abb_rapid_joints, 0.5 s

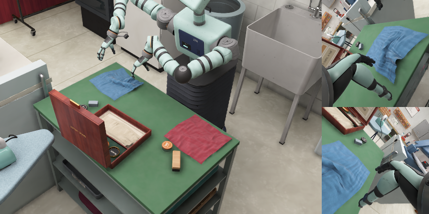R joints 82 109 -74 131 85 -61 75, 465 -352 934, 0 0 -100, 100 -4 0, 81, tips 13 -11 103, 18 88 105, 3 90 105. L joints 94 11 -68 103 94 -122 131, 395 -142 888, -12 5 -99, -95 27 13, 81, tips 13 10 103, 18 -89 104, 4 -89 105. Torso joints 172. Base. Camera 1519 1047 2100, -55 -50 -67, -70 72 4
T_ROB_R: MoveAbsJ [82.1,108.9,-73.5,131.4,84.6,-60.6,75.1], vmax, fine, tool0;
T_ROB_R: g_MoveTo 80.6;
T_ROB_R: Set_thumb [12.8,-10.7,103.1];
T_ROB_R: Set_index [17.5,88.2,104.5];
T_ROB_R: Set_middle [3.4,89.9,105.5];
T_ROB_L: MoveAbsJ [94.2,10.9,-68.2,102.5,93.5,-122.4,130.6], vmax, fine, tool0;
T_ROB_L: g_MoveTo 80.6;
T_ROB_L: Set_thumb [12.6,10.3,103.3];
T_ROB_L: Set_index [18.0,-89.2,103.9];
T_ROB_L: Set_middle [3.6,-89.1,105.1];
Set_torso [171.9];
Set_base [0.0,0.0,0.0];

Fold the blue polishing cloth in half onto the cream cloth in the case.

T_ROB_R: MoveAbsJ [81.0,108.5,-74.0,131.7,82.2,-59.7,76.3], vmax, fine, tool0;
T_ROB_R: Set_thumb [13.1,-9.9,103.3];
T_ROB_R: Set_index [17.6,89.4,104.5];
T_ROB_R: Set_middle [3.4,89.8,105.5];
T_ROB_L: MoveAbsJ [99.8,10.0,-67.1,90.0,90.0,-122.5,133.2], vmax, fine, tool0;
T_ROB_L: Set_thumb [12.7,10.2,103.5];
T_ROB_L: Set_index [17.9,-89.6,104.0];
T_ROB_L: Set_middle [3.3,-89.1,104.8];
Set_base [0.0,0.1,0.0];
